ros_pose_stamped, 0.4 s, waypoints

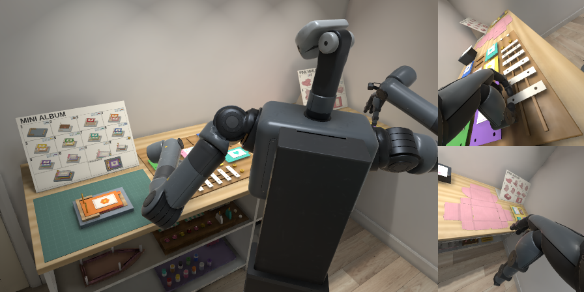R 538 -282 338, 0 0 -100, 100 0 0, 96, tips 17 -13 122, 29 106 123, 6 107 125, -18 107 121. L 284 433 13, -1 0 -100, -84 55 1, 6, tips 17 -30 107, 25 -60 109, 6 -44 71, -13 -41 63. Base. Camera -700 115 847, 84 15 -52, 21 -97 7
right_pose: {position: {x: 0.5379, y: -0.2818, z: 0.3383}, orientation: {x: -0.707, y: -0.707, z: 0.000, w: 0.001}}
right_gripper: {position: 0.0960}
right_thumb: {thumb_x: 0.0168, thumb_y: -0.0127, thumb_z: 0.1219}
right_index: {index_x: 0.0291, index_y: 0.1060, index_z: 0.1235}
right_middle: {middle_x: 0.0056, middle_y: 0.1070, middle_z: 0.1246}
right_ring: {ring_x: -0.0180, ring_y: 0.1068, ring_z: 0.1211}
left_pose: {position: {x: 0.2844, y: 0.4327, z: 0.0135}, orientation: {x: 0.477, y: -0.879, z: -0.003, w: 0.002}}
left_gripper: {position: 0.0058}
left_thumb: {thumb_x: 0.0174, thumb_y: -0.0296, thumb_z: 0.1074}
left_index: {index_x: 0.0251, index_y: -0.0598, index_z: 0.1090}
left_middle: {middle_x: 0.0056, middle_y: -0.0439, middle_z: 0.0710}
left_ring: {ring_x: -0.0132, ring_y: -0.0406, ring_z: 0.0628}
base: {forward: 0.0000, left: 0.0000, turn_left: 0.000}

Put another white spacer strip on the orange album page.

right_pose: {position: {x: 0.5380, y: -0.2819, z: 0.3382}, orientation: {x: -0.707, y: -0.707, z: 0.000, w: 0.001}}
left_pose: {position: {x: 0.2837, y: 0.4334, z: 0.0169}, orientation: {x: 0.477, y: -0.879, z: -0.003, w: 0.002}}
left_gripper: {position: 0.0000}
left_thumb: {thumb_x: 0.0185, thumb_y: -0.0362, thumb_z: 0.1053}
left_index: {index_x: 0.0251, index_y: -0.0545, index_z: 0.1065}
left_middle: {middle_x: 0.0056, middle_y: -0.0439, middle_z: 0.0666}
left_ring: {ring_x: -0.0132, ring_y: -0.0406, ring_z: 0.0592}
